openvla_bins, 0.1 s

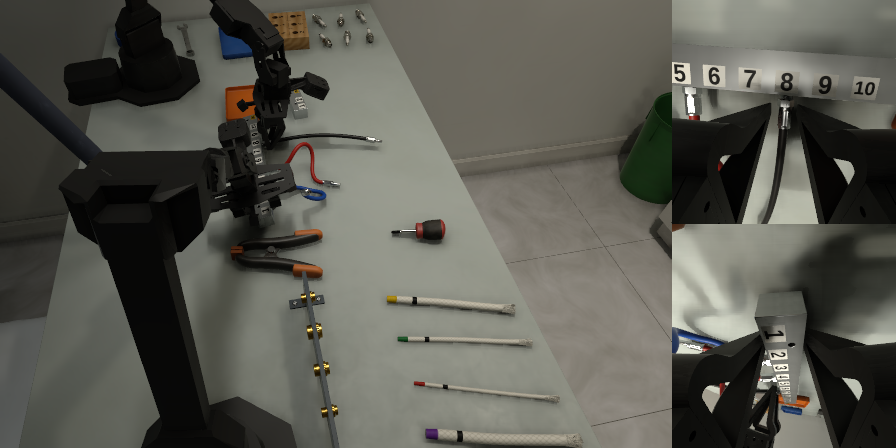R -134 -33 883, 9 26 96, -97 26 2, 30. L -134 -169 992, -7 72 69, -21 -68 70, 23. Camera 672, 0 -65 -76

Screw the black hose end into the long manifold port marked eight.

128 128 128 128 128 128 99 128 128 128 152 123 128 90
